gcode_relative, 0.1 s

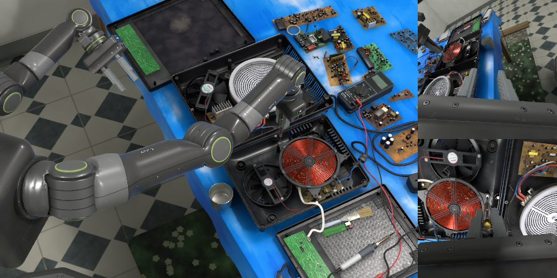R 636 -531 159, -1 0 -100, 57 82 -1, 14. L 576 -108 223, -38 -80 -46, -60 59 -54, 35. Camera -436 -741 1699, 51 20 -83, 34 -94 -2

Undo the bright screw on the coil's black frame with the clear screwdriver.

T1 G91 G1 X-0.1 Y-0.3 Z1.4 A0.1 B0.0 C-6.2 S0.0
T2 G91 G1 X0.3 Y-0.1 Z-0.2
